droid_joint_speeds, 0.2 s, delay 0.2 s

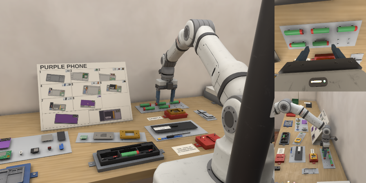R joints 11 59 63 0 58 -13, 744 -130 854, 0 0 -100, 3 -100 0, 78. Torso joints 502. Camera -317 445 1299, 89 -34 -32, -34 -94 5

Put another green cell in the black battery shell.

[0.00, 0.02, -0.02, 0.01, 0.02, 0.00, 0.29, 0.000]
